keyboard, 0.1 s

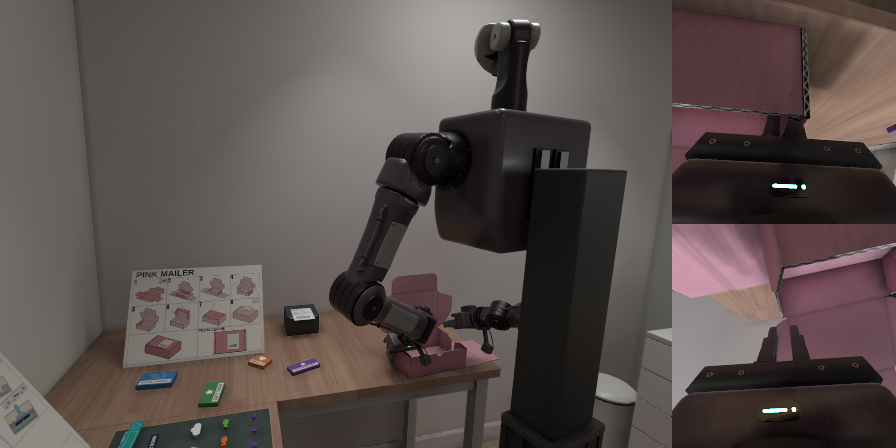R 392 497 1090, -41 49 77, -91 -15 -39, 18. L 197 578 1024, -20 82 53, -94 0 -35, 9. Base. Camera 602, 0 15 99, 100 -2 0

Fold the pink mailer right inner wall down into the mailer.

R> d15 f1 w3 k3 q1 j2 x18 L> x3
